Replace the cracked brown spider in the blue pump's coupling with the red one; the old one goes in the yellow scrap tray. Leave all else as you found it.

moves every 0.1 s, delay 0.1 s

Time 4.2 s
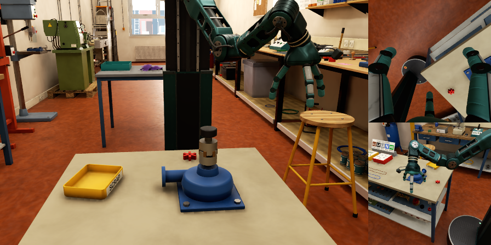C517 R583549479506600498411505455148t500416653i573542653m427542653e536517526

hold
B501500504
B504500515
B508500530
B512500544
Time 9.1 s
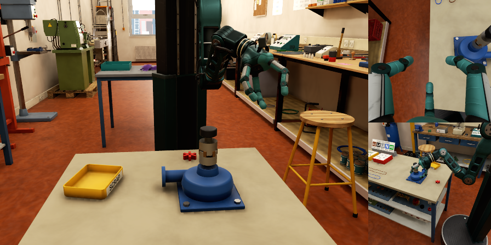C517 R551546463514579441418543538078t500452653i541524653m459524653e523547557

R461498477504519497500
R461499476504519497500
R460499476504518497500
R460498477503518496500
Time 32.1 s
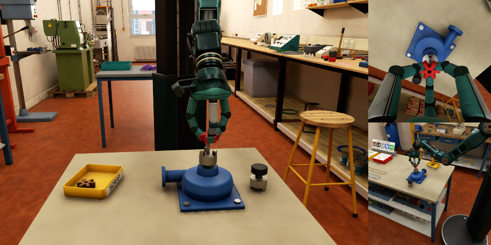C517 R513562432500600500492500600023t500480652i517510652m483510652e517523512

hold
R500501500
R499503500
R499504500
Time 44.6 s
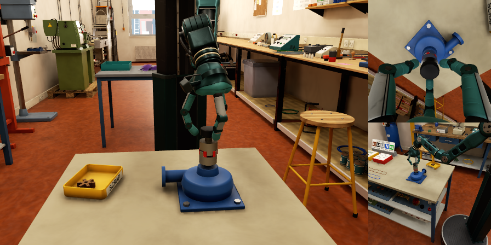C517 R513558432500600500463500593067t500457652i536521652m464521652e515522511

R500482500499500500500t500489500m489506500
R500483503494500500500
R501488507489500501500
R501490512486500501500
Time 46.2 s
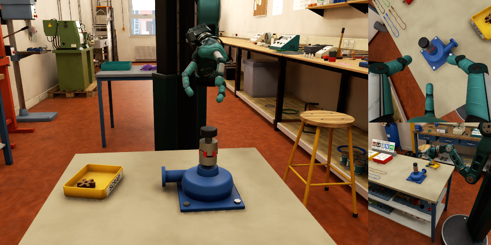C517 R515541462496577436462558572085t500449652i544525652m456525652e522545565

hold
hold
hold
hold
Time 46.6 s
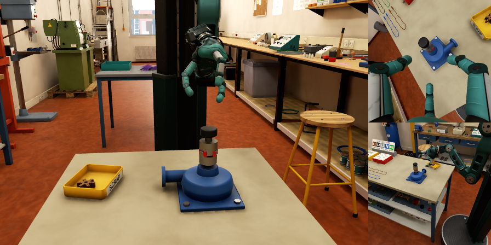C517 R515541462496577436462558572085t500449652i544525652m456525652e522545565

hold
hold
hold
hold
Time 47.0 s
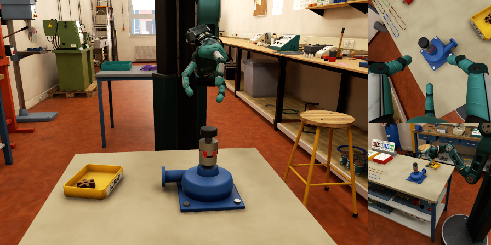C517 R515541462496577436462558572085t500449652i544525652m456525652e522545565

hold
hold
hold
hold
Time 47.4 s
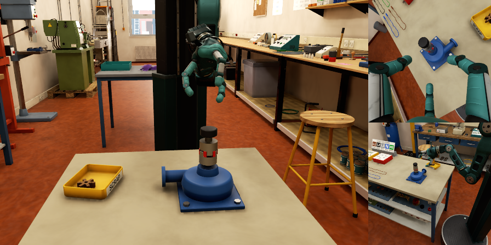C517 R515541462496577436462558572085t500449652i544525652m456525652e522545565

done
